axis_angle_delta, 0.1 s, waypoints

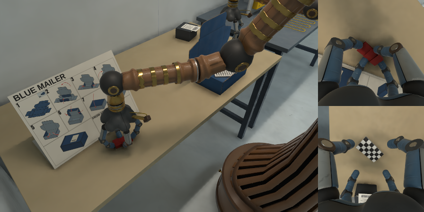R 662 -301 82, 0 0 -100, 42 91 0, 120, tips 0 -70 179, 70 0 179, 0 69 179, -70 0 179. L 493 660 18, 0 0 -100, -98 20 0, 31, tips 0 23 178, 44 0 178, 0 -27 178, -45 0 178. Base. Camera -42 964 748, 53 -51 -68, -69 -72 -1

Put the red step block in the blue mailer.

right position: 0.0 0.0 0.0; rotation: -0.18 -0.38 -0.91 0.4; gripper: 12.0; thumb: 0.0 0.0 0.0; index: 0.0 0.0 0.0; middle: 0.0 0.0 0.0; ring: 0.0 0.0 0.0
left position: -0.1 0.0 0.4; rotation: -0.41 0.03 0.91 0.7; gripper: 1.5; thumb: 0.0 -1.6 -0.9; index: -2.2 0.0 -0.8; middle: 0.1 2.3 -1.2; ring: 2.3 0.0 -0.8
base: 0.1 0.0 0.0
